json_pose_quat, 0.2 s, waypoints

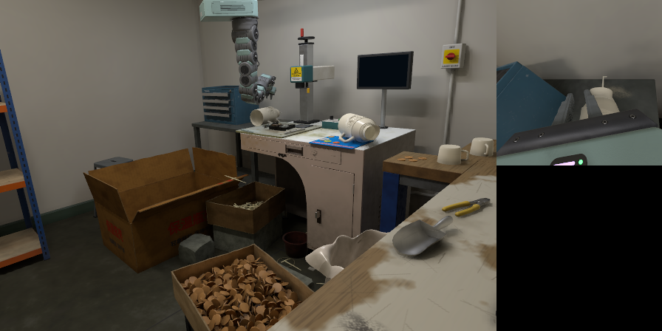R 426 545 929, 27 78 -56, 82 -49 -29, 25. Base. Camera -440 -2106 1154, 23 93 -27, 97 -26 -5
{"arm": {"position": [0.426, 0.545, 0.929], "rotation": [0.337, -0.800, -0.373, -0.327], "gripper": 0.025}, "base": [0.000, 0.000, 0.000]}

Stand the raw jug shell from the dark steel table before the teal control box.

{"arm": {"position": [0.448, 0.547, 0.909], "rotation": [0.288, -0.862, -0.351, -0.224], "gripper": 0.065}}
